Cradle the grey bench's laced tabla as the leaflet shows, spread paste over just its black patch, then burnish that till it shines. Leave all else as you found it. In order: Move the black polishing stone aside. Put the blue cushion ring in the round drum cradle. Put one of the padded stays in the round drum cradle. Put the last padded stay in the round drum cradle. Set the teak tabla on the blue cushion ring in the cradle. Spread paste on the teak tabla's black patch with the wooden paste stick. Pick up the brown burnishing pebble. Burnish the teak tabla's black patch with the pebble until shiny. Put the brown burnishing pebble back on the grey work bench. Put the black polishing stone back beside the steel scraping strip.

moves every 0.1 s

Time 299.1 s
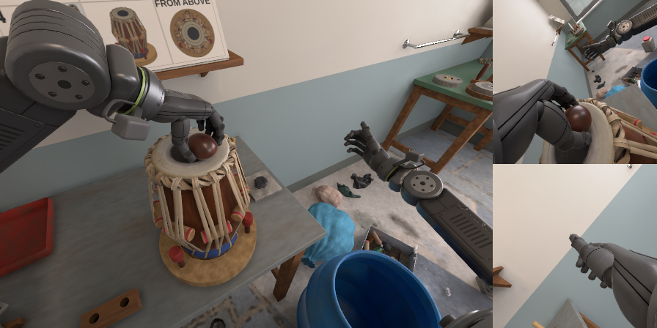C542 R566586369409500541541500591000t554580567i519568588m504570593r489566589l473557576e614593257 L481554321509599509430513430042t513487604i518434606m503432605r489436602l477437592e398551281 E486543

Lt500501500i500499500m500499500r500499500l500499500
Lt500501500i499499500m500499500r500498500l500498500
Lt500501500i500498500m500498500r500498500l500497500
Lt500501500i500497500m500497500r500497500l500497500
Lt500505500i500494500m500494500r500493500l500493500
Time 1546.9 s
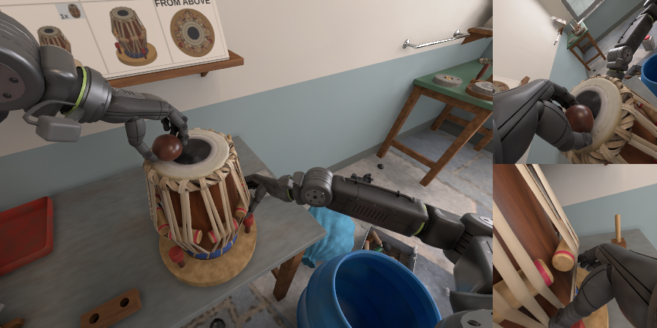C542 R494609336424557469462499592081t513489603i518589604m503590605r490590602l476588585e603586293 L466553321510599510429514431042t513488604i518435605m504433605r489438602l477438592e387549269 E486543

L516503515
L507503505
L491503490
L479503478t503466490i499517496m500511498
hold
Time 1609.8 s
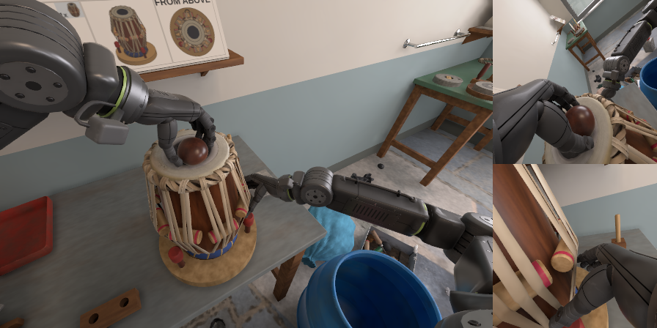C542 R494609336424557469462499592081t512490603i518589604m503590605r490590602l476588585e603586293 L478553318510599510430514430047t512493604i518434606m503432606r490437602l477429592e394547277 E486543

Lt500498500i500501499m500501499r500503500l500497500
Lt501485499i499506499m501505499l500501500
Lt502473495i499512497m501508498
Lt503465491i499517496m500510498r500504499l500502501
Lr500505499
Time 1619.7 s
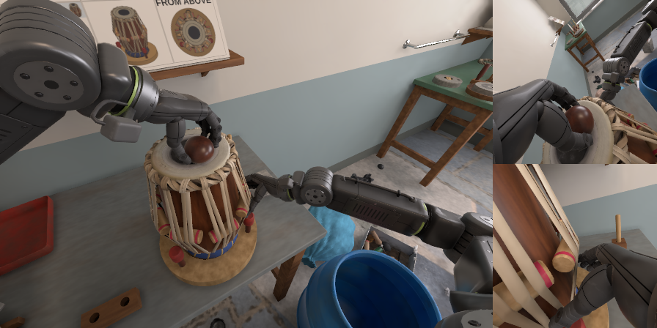C542 R494609336424557469462499592081t512489603i518589604m503590605r490590602l476588585e603586293 L481553320510599509429513430042t513490604i518436605m503434605r489440602l477426592e398550281 E486543

L490503489
L479503479
L480503480
L497503497
L513503513
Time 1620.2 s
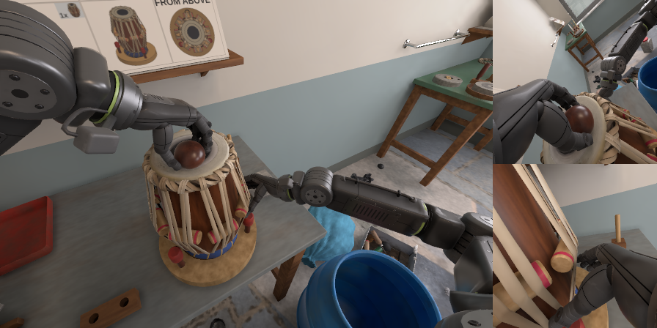C542 R494609336424557469462499592081t513489603i518589604m503590605r490590602l476588585e603586293 L477553316510599510430514430042t513489604i518436605m503434605r489439602l477426592e394551277 E486543

L517503517
L511503510
L494503493t500466491
L482503481
L484503484
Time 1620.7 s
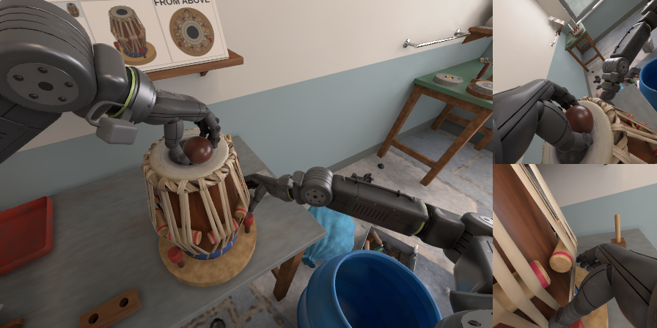C542 R494609336424557469462499592081t513489603i518589604m503590605r490590602l476588585e602586292 L479553317510599510429514430042t513489604i518436605m503433605r489439602l477426592e395550278 E486543

L496503496
L512503512
L522503521
L513503512
L496503495
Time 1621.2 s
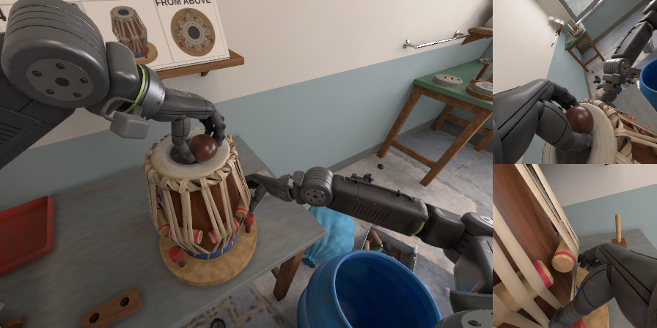C542 R494609336424557469462499592081t512489603i518589604m503590605r490590602l476588585e603586293 L482553320510599509429513431042t512490604i518437605m503434605r489439602l477426592e399550282 E486543

L480503480
L475503476
L490503490
L509503509
L520503519
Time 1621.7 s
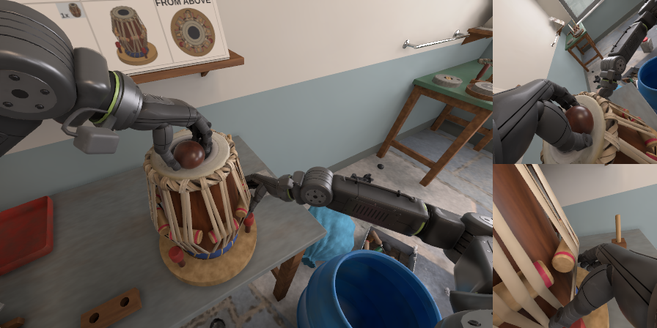C542 R494609336424557469462499592081t512489603i518589604m503590605r490590602l476588585e603586293 L478553316510599510429514430042t512490604i518436605m503434605r489439602l477426592e395551278 E486543

L519503518
L502503501
L486503485
L482503482
L488503488
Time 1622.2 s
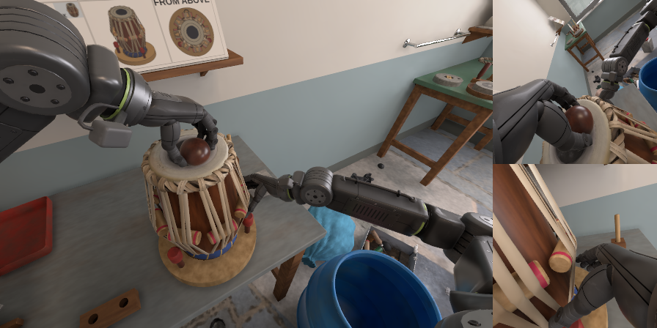C542 R494609336424557469462499592081t513489603i518589604m503590605r490590602l476588585e603586292 L478553317510599510430514430042t512489604i518436605m503433605r489439602l477426592e395551278 E486543

L505503505
L517503517
L515503514
L505503504
L497503497
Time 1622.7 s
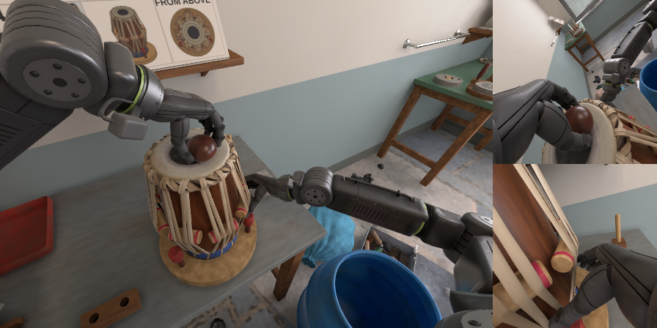C542 R494609336424557469462499592081t513489603i518589604m503590605r490590602l476588585e603586293 L481553320509599509429513430042t512490604i518436605m503434605r489439602l477426592e398550281 E486543

hold
hold
hold
L497503496
L488503486500499500500
L480503478
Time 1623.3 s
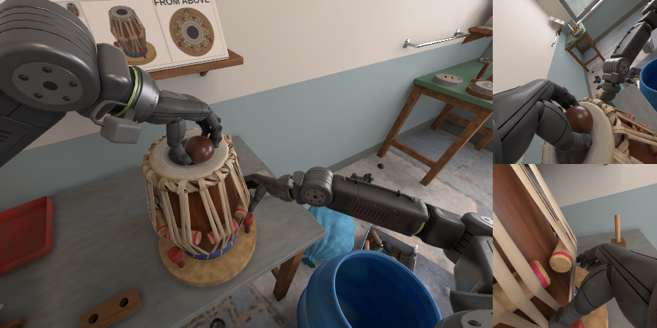C542 R494609336424557469462499592081t513489603i518589604m503590605r490590602l476588585e603586292 L480553318510599510430514430042t512489604i518436605m503433605r489439602l477426592e396551279 E486543

L487503486
L502503502
L518503518
L524503523
L510503509
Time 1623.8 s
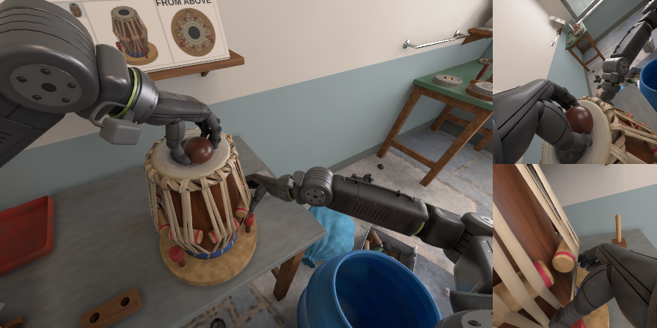C542 R494609336424557469462499592081t512489603i518589604m503590605r490590602l476588585e603586293 L480553319510599510430514430042t512490604i518437605m503434605r489439602l477426592e399551281 E486543

L491503490
L479503478
L480503479
L496503495
L512503512
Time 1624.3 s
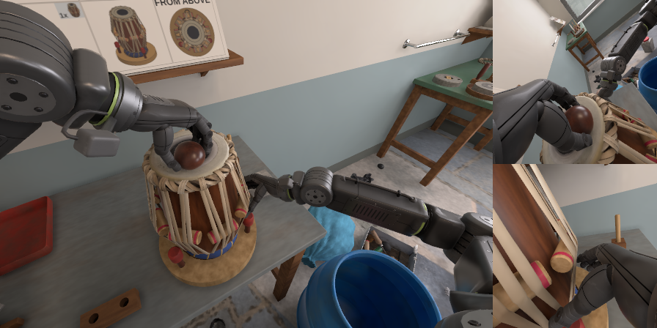C542 R494609336424557469462499592081t513489603i518589604m503590605r490590602l476588585e603586293 L477553315510599510430514430042t512489605i518436605m503433605r489439602l477426592e394551278 E486543

L517503517
hold
L496503495
L483503482
L484503484
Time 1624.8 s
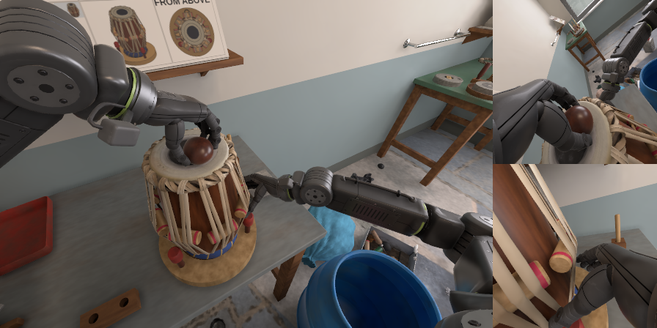C542 R494609336424557469462499592081t513489603i518589604m503590605r490590602l476588585e603586293 L480553318510599510430514430042t512489605i518436605m503433605r489439602l477426592e396551279 E486543

L494503494
L511503510
L520503520t502467490m500511498r502507498
L513503512
L497503497
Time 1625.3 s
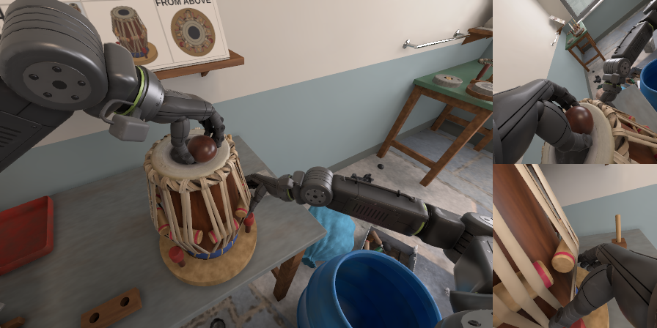C542 R494609336424557469462499592081t513489603i518589604m503590605r490590602l476588585e603586293 L482553320509599509430513430042t512490604i518437605m503434605r490440602l477426592e399551282 E486543

L481503481i499516496r501505499
L476503475
L489503489
L508503508
L521503520499500500500
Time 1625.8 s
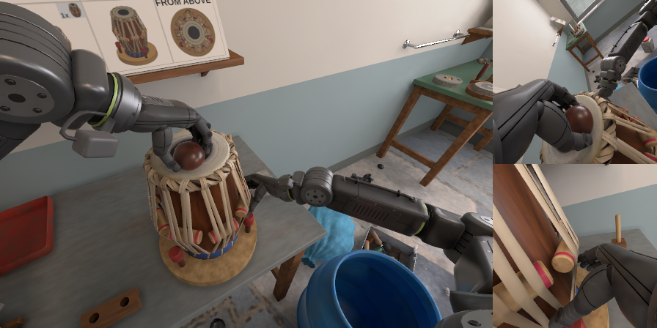C542 R494609336424557469462499592081t512489603i518589604m503590605r490590602l476588585e603586293 L478553316510599510430514430042t513489604i518436605m503433605r490439602l477426592e395552279 E486543

L520503519
L504503502
L486503485
L481503481
L487503487
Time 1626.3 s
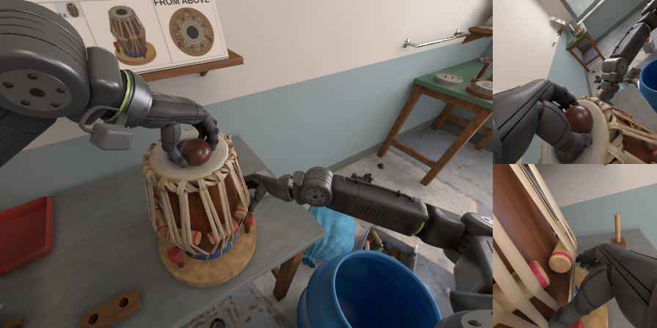C542 R494609336424557469462499592081t513489603i518589604m503590605r490590602l476588585e603586292 L478553316510599510430514430042t513489604i518436605m503433605r490438602l477426592e395552278 E486543

L503503503
L516503516
L515503514
L507503506
L499503498
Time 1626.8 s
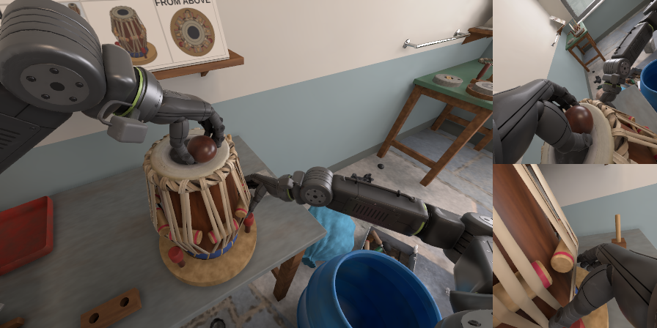C542 R494609336424557469462499592081t513489603i518589604m503590605r490590602l476588585e603586293 L481553319510599510430514430042t513489604i518436605m503434605r490439602l477426592e398551281 E486543

hold
hold
hold
hold
L497499499e497494497
L493495499e494489494
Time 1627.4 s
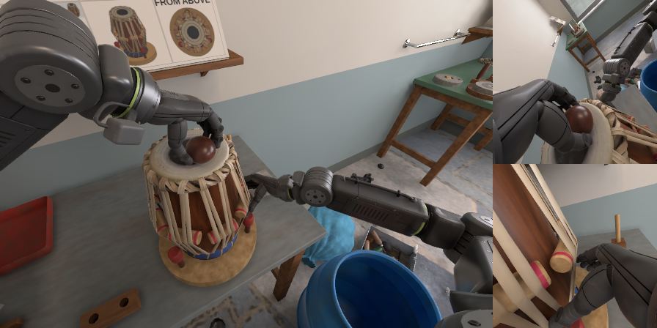C542 R494609336424557469462499592081t513489603i518589604m503590605r490590602l476588585e603586293 L481553319510599510430514430042t513489604i518436605m503433605r490439602l477426592e398551281 E486543

L483495500e485488486
L474496501e480489480
L469498501e476490475
L471500501e478490475
L480502501e484492481
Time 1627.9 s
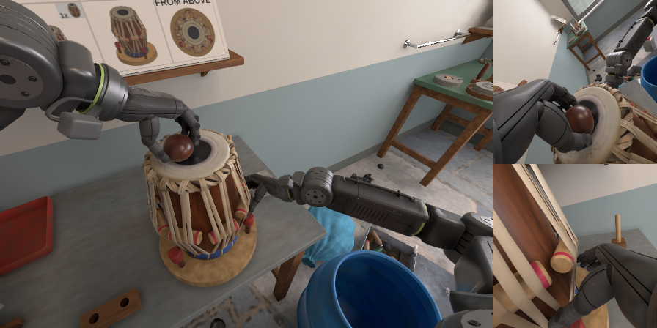C542 R494609336424557469462499592081t513489603i518589604m503590605r490590602l476588585e603586293 L470552319510599510430514430042t513489604i518436605m503433605r490439602l477426592e390547272 E486543

L490504500e491493488
L497504499500500501500
hold
L500502499
hold
hold
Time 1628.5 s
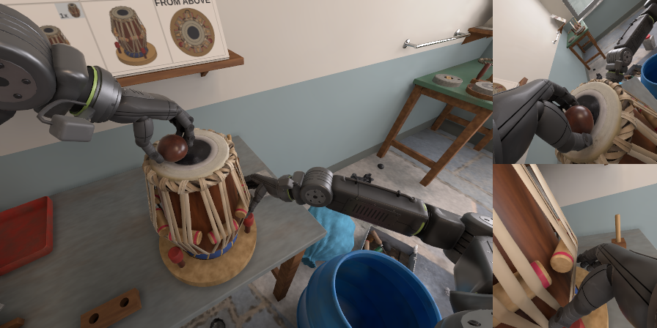C542 R494609336424557469462499592081t513489603i518589604m503590605r490590602l476588585e603586293 L469553320509599510430514430042t513489604i518436605m503433605r490439602l477426592e387544269 E486543

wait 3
L499502499500501500500
L501502500
L508502507
L513502513
L505502505
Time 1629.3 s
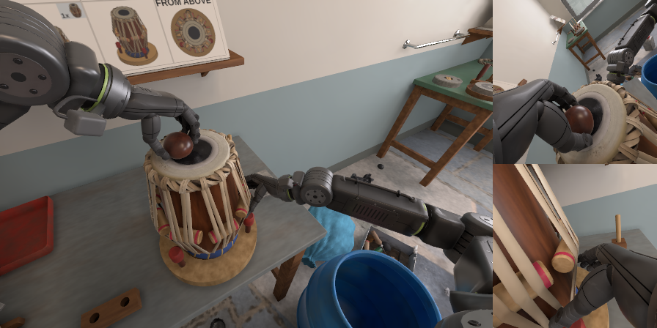C542 R494609336424557469462499592081t512489603i518589604m503590605r490590602l476588585e603586293 L471553323510599510429514431042t513489604i518436605m503433605r490439602l477426592e389544272 E486543

L491502491
L482502482
L483502482
L497502496
L512502511
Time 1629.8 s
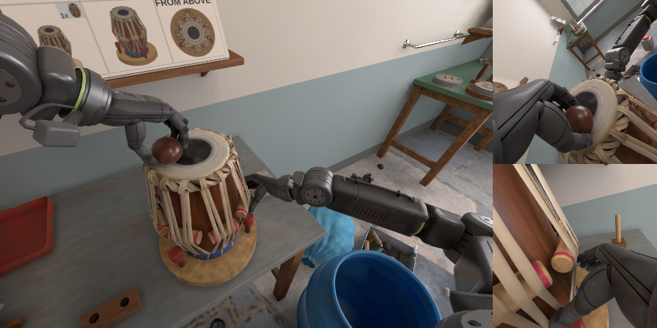C542 R494609336424557469462499592081t513489603i518589604m503590605r490590602l476588585e603586293 L467553319510599510429514431042t513489604i518436605m503433605r490439602l477426592e386545268 E486543

L516502515
L511502509
L496502494
L485502483
L487502486
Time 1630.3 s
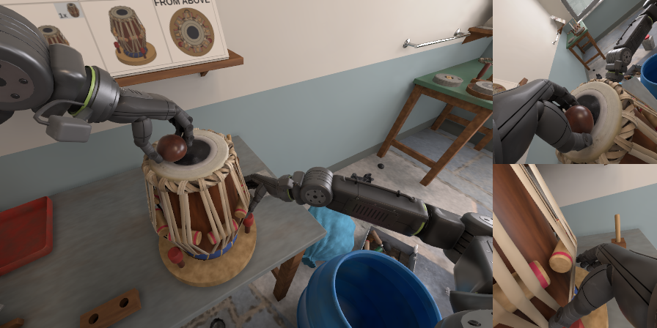C542 R494609336424557469462499592081t513489603i518589604m503590605r490590602l476588585e603586292 L468553320510599510429514430042t513489604i518436605m503433605r490439602l477426592e387545269 E486543

L496502496
L511502511
L519502518
L511503510
L497503496
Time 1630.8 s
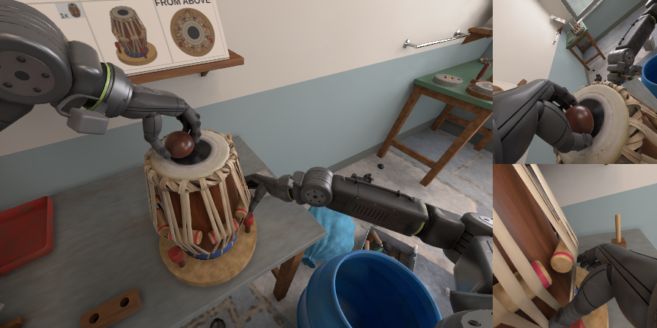C542 R494609336424557469462499592081t513489603i518589604m503590605r490590602l476588585e603586293 L471553323510599510429514431042t513489604i518436605m503434605r490439602l477426592e390545272 E486543

L483502482
L479502478
L491502491
L508502508
L518502517
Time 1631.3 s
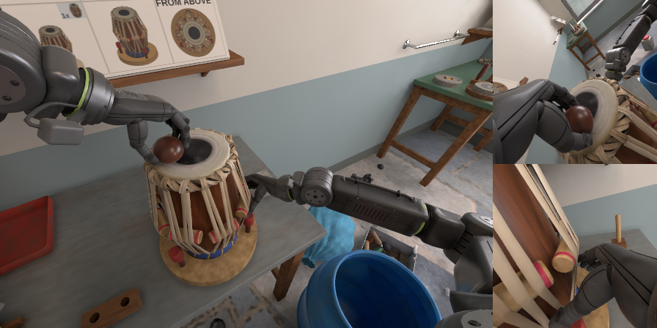C542 R494609336424557469462499592081t512489603i518589604m503590605r490590602l476588585e603586293 L468553320510599510429514431042t513489604i518436605m503433605r490439602l477426592e387546269 E486543

L517503516
L503502501
L488502487
L484502484
L489502489t501467491m501512497
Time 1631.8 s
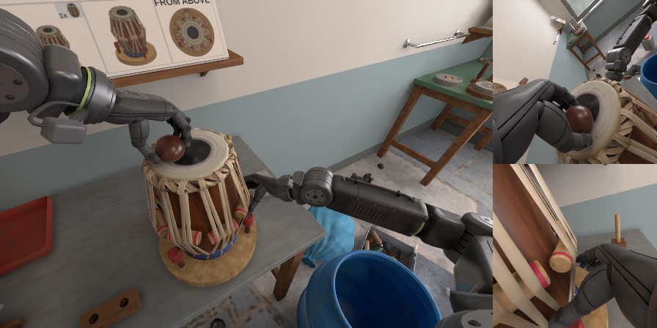C542 R494609336424557469462499592081t513489603i518589604m503590605r490590602l476588585e603586293 L467553319510599510429514431042t513489604i518436605m503433605r490439602l477426592e387546269 E486543

L504502503
L516502514
L514502512
L504503502
L489503488
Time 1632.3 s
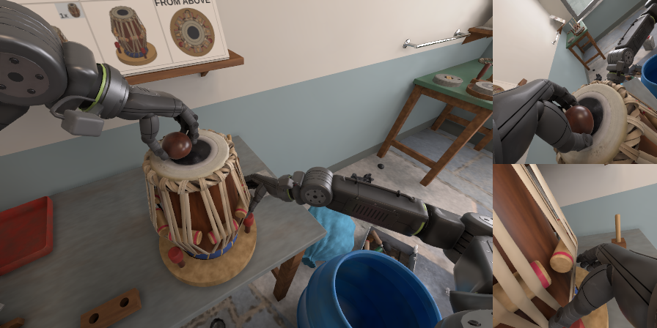C542 R494609336424557469462499592081t513489603i518589604m503590605r490590602l476588585e603586293 L470553321510599510429514430042t513489604i518436605m503434605r490439602l477426592e389546272 E486543

L481502481
L488502488
L502502502
L517502516
L522502520
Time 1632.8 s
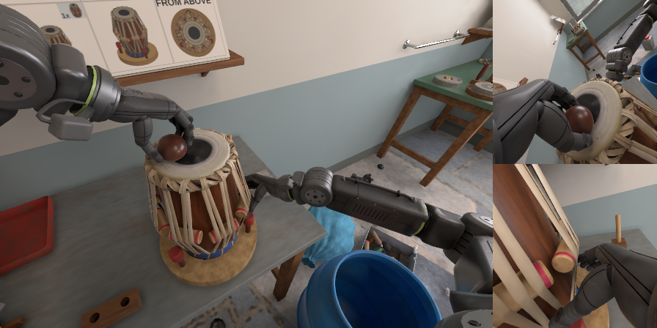C542 R494609336424557469462499592081t512489603i518589604m503590605r490590602l476588585e603586293 L469553321510599510429514431042t513489604i518436605m503434605r490439602l477426592e388546270 E486543

L509502507
L492502490
L482502481
L483502482
L497502497
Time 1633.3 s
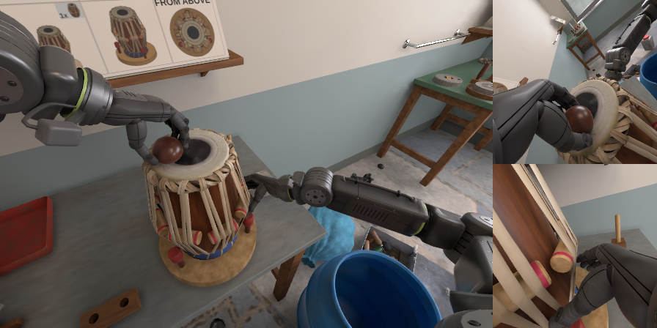C542 R494609336424557469462499592081t513489603i518589604m503590605r490590602l476588585e603586293 L467553318510599510430514430042t513489604i518436605m503434605r490439602l477426592e386547268 E486543

L511502511
L516502515499500500500
L510502509
L496502494
L485503484
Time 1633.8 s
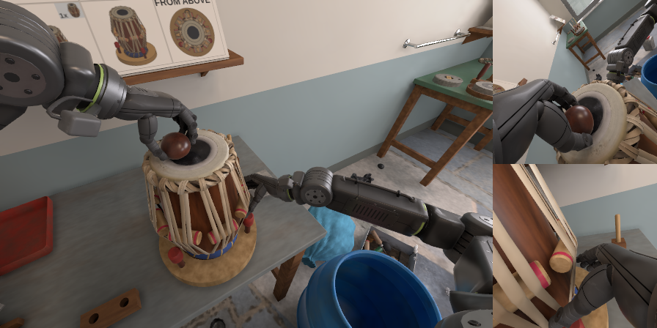C542 R494609336424557469462499592081t513489603i518589604m503590605r490590602l476588585e603586293 L470553321510599509430514430042t513489604i518436605m503433605r490439602l477426592e389547271 E486543

L488502487
L497502497
L504502503
hold
hold
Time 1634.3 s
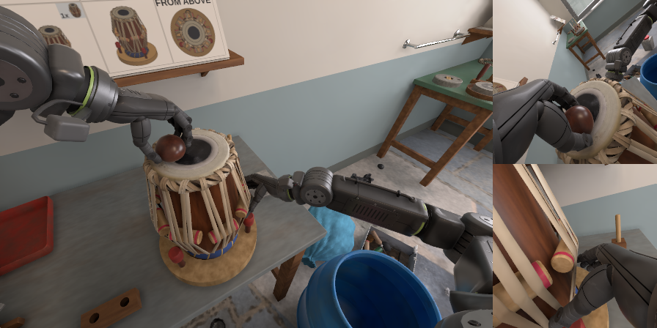C542 R494609336424557469462499592081t513489603i518589604m503590605r490590602l476588585e603586293 L468553320510599510430514430042t513490604i518436605m503434605r490439602l477426592e388547270 E486543

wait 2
L503502501
L511502510
L517503516500499500500
L509503508
L494502492
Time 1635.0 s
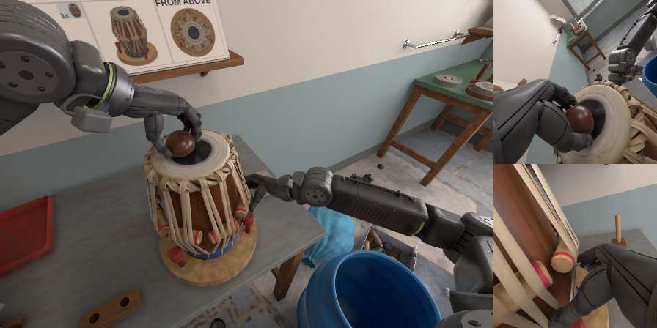C542 R494609336424557469462499592081t513489603i518589604m503590605r490590602l476588585e603586293 L471553323510599509430514430042t513490604i518437605m503434605r490439602l477426592e391547274 E486543

L482502481
L480502479
L494502493
L510502509
L517502516
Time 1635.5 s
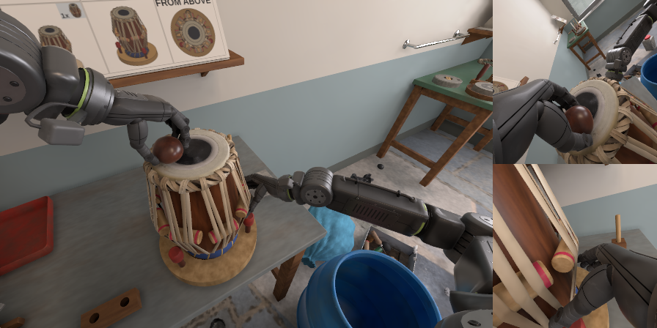C542 R494609336424557469462499592081t513489603i518589604m503590605r490590602l476588585e603586293 L468553320510599510430514430042t513490604i518437605m503434605r490439602l477426592e388548270 E486543

L514502513
L499502498
L486502485
L485502485
L493502492
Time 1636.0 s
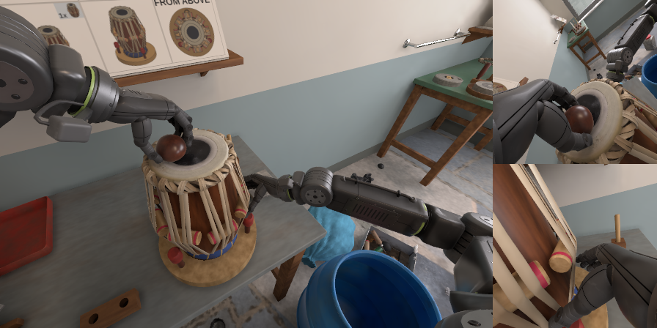C542 R494609336424557469462499592081t513489603i518589604m503590605r490590602l476588585e603586292 L468553320510599510430514430042t513489604i518436605m503434605r490439602l477426592e387548269 E486543

L507502507
L517503516
L512502512
L500502499
L486502485
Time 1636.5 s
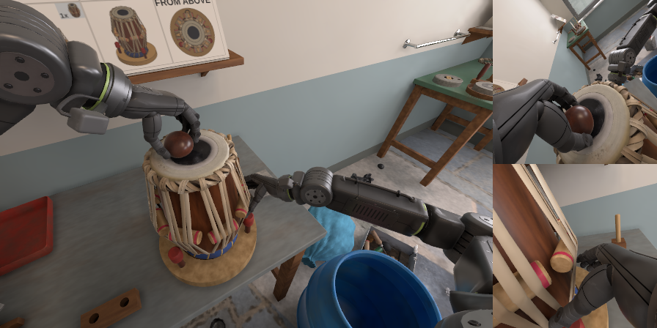C542 R494609336424557469462499592081t513489603i518589604m503590605r490590602l476588585e603586293 L470553322510599510430514430042t513489604i518436605m503434605r490439602l477426592e390547273 E486543

L479503478
L489503489
L505502505
L518502517
L520503519
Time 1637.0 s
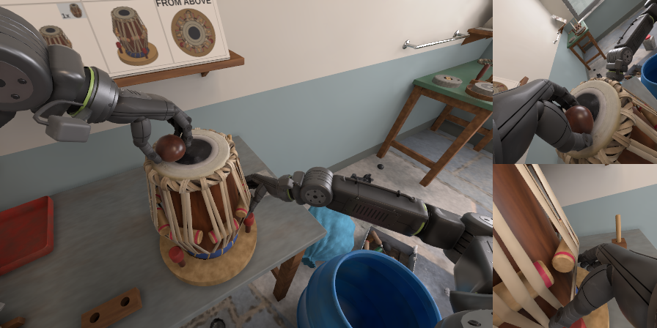C542 R494609336424557469462499592081t513489603i518589604m503590605r490590602l476588585e603586293 L469553321510599510430514430042t513489604i518436605m503434605r490439602l477426592e389548272 E486543

L506503505
L490502489
L483503482
L486502485
L500502499
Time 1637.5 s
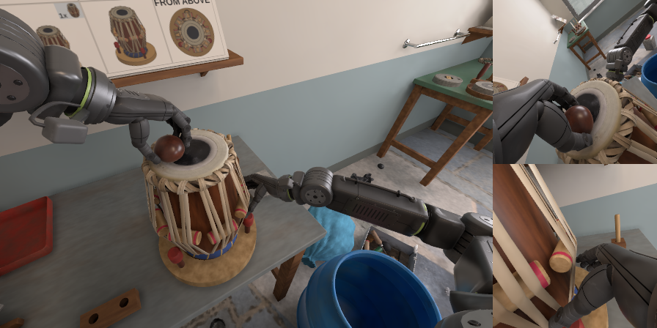C542 R494609336424557469462499592081t513489603i518589604m503590605r490590602l476588585e603586293 L467553319510599510430514430042t513489604i518436605m503433605r490439602l477426592e387548269 E486543

L514502513
L515503514
L507503506
L492502492
L483502482
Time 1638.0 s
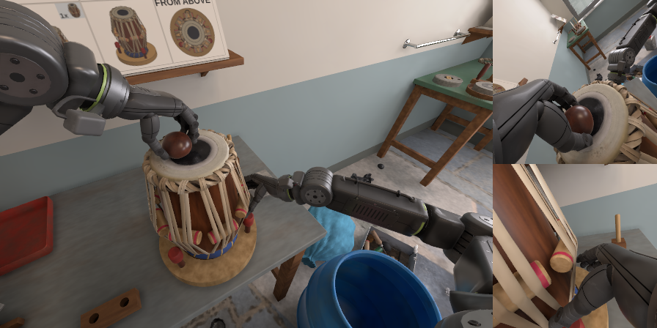C542 R494609336424557469462499592081t513489603i518589604m503590605r490590602l476588585e603586293 L470553322510599510430514430042t513489604i518436605m503433605r490439602l477426592e389548272 E486543

L488502487
L500502499
L514502514
L521502520
L510503509
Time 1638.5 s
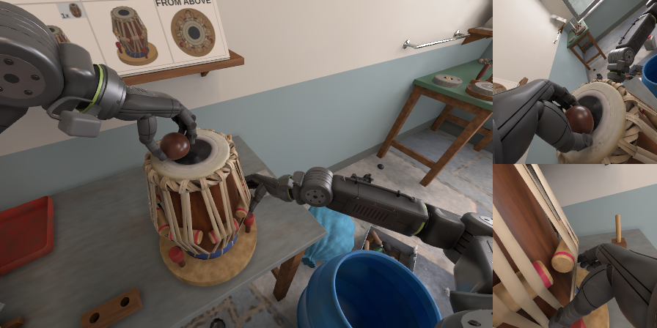C542 R494609336424557469462499592081t513489603i518589604m503590605r490590602l476588585e603586293 L470553323510599510430514430042t513490604i518437605m503434605r490439602l477426592e391548274 E486543

L494503493
L482502481
L480502479
L494502493
L510502509
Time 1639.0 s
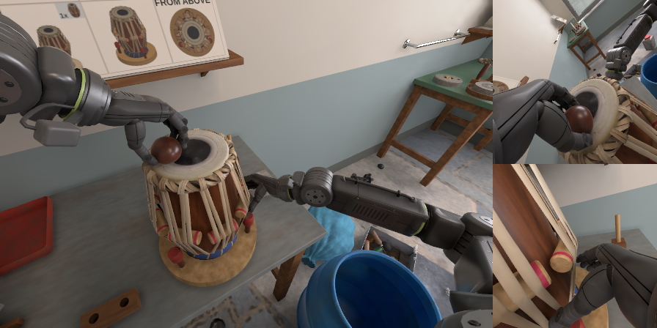C542 R494609336424557469462499592081t513489603i518589604m503590605r490590602l476588585e603586293 L467553318510599510430514430042t513489604i518436605m503433605r490439602l477426592e387549269 E486543

L517502516
L514502513
L499502498
L487502486
L486502485
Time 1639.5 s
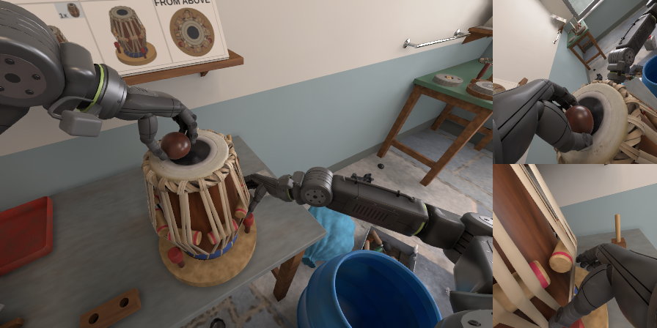C542 R494609336424557469462499592081t513489603i518589604m503590605r490590602l476588585e603586292 L469553321510599510430514430042t513489604i518436605m503433605r490439602l477426592e389549272 E486543

L493502492
L507502506
L517502516
L512503512
L500503500
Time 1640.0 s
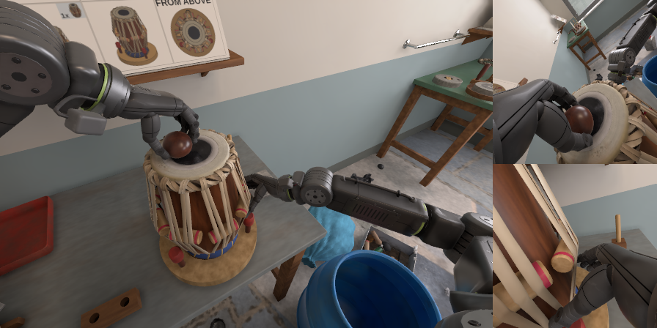C542 R494609336424557469462499592081t513489603i518589604m503590605r490590602l476588585e603586293 L471553323510599510430514430042t513490604i518437605m503434605r490439602l477426592e391549274 E486543

L486502485
L479502478
L489502489500500500500
L505502505
L518502517
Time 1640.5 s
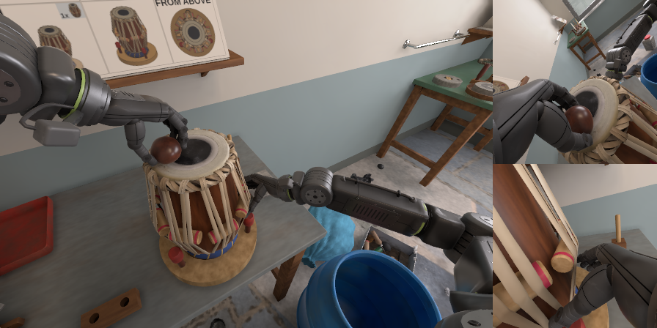C542 R494609336424557469462499592081t513489603i518589604m503590605r490590602l476588585e603586293 L467553319510599510430514430042t513489604i518437605m503434605r490439602l477426592e388550270 E486543

L520502518
L506502504
L490502489
L483502482
L486502485
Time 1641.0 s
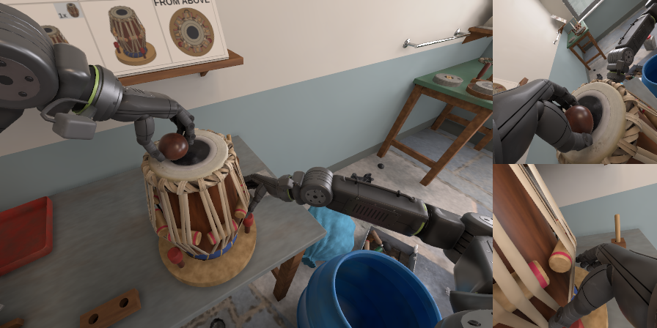C542 R494609336424557469462499592081t513489603i518589604m503590605r490590602l476588585e603586292 L469553321510599510430514430042t513489604i518436605m503433605r490439602l477426592e388550271 E486543

L501502500
L514502513
L515503514
hold
L502503501
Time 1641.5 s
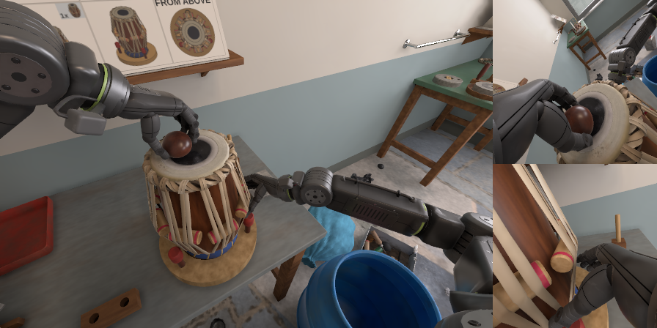C542 R494609336424557469462499592081t513489603i518589604m503590605r490590602l476588585e603586293 L470553323510599510430514430042t513490604i518437605m503434605r490439602l477426592e391549274 E486543

hold
hold
hold
L501501499
Lt500474494i499512498m501509498r500504499e498496498
L501500499t500491499i500504499m500503499r500501500
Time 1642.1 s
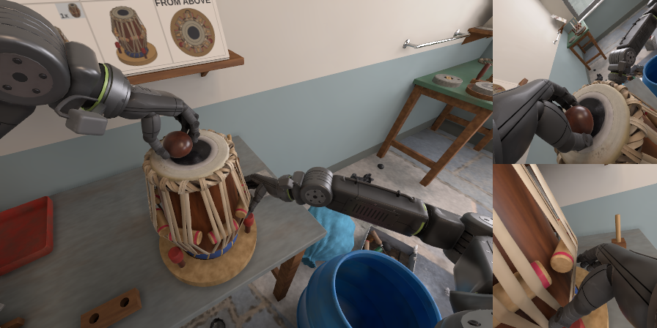C542 R494609336424557469462499592081t513489603i518589604m503590605r490590602l476588585e603586293 L470553323510599510430514430042t513490604i518437605m503434605r490439602l477426592e391549274 E486543

Lt500501500i500499500m500499500r500499500
Lt500501500i500499500m500499500r500498500l500499500
Lt500501500i500498500m500498500r500498500l500498499
L500500499t500501500i500497500m500497500r500497500l500497499
Lt500505500i500494500m500494500r500493500l500494498
Lt500505500i500493500m500494500r500491500
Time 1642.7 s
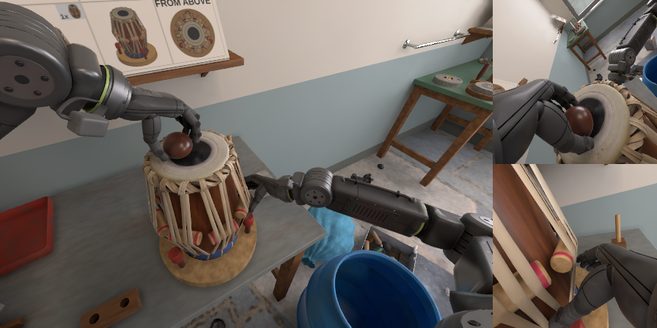C542 R494609336424557469462499592081t513489603i518589604m503590605r490590602l476588585e603586293 L471554322510599510430514430050t513494604i518432605m503430605r489434602l477424591e390549273 E486543

Lt500503500m500497500r500492500l500495498
Lt500499500i499497500l500499499
Ll500501500
Ll500502501
Ll500501501
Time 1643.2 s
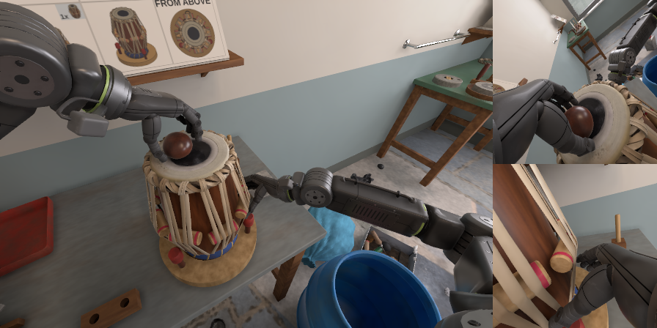C542 R494609336424557469462499592081t513489603i518589604m503590605r490590602l476588585e603586292 L471554323510599510430514430056t513495604i517427605m503427605r489427602l477423591e390549273 E486543

Ll500501500
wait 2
L498499499
L497498499l500501501e497495496
Le497494496
Ll500500501
